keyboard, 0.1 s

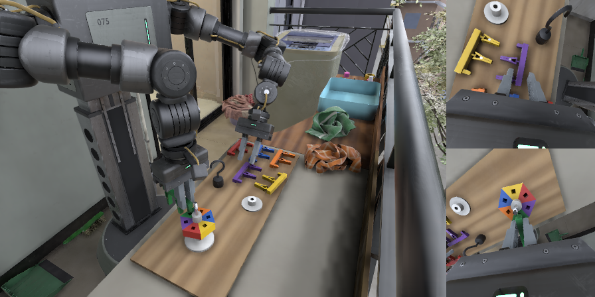R -95 410 438, -1 100 0, -71 0 -71, 12. L 61 474 694, -29 83 -47, -88 -3 48, 30. Camera 525, -1 53 85, 100 3 0

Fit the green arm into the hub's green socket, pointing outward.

R> f2 x12 L> f2 s1
